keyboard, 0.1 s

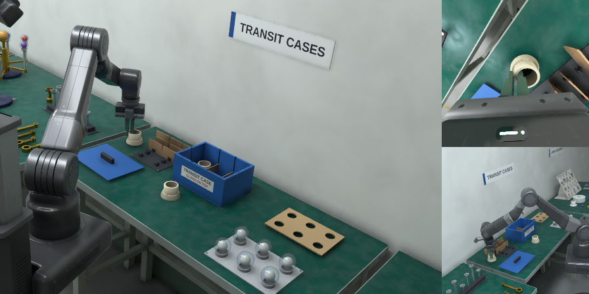R -268 880 1846, 0 100 0, 100 0 6, 6. Base. Camera 1729, 5 44 90, 99 -11 0

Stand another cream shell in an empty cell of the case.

> d8 r19 s7 x3
